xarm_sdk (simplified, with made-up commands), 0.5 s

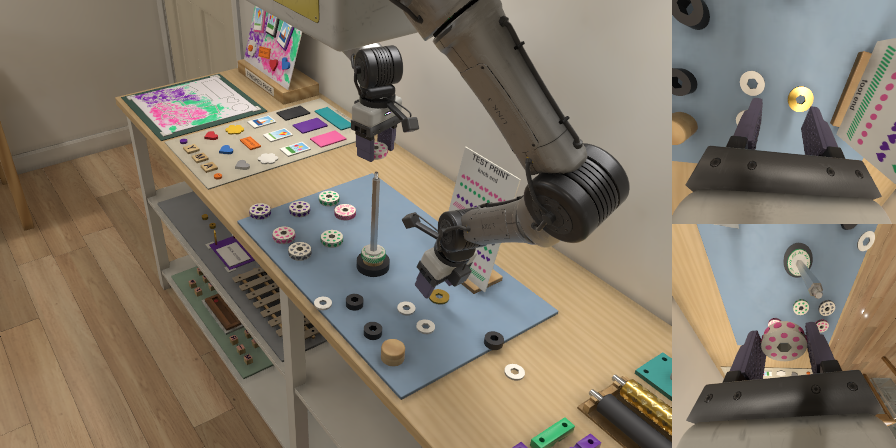R -139 -51 1071, 0 0 -100, 98 21 0, 51. L -129 170 877, -1 -34 -94, -100 -4 2, 50. Camera 592 902 1737, -45 -68 -58, -83 55 0
right.set_servo_cartesian([-138.6, -50.8, 1070.6, -179.8, 0.1, 102.0])
right.set_gripper_position(459)
left.set_servo_cartesian([-128.7, 169.9, 877.4, 178.8, -20.0, -87.3])
left.set_gripper_position(456)

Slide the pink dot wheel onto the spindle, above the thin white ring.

right.set_servo_cartesian([-109.5, -8.7, 1081.5, -179.8, 0.0, 102.7])
right.set_gripper_position(441)
left.set_servo_cartesian([-154.9, 289.8, 868.5, 179.4, -3.0, -82.8])
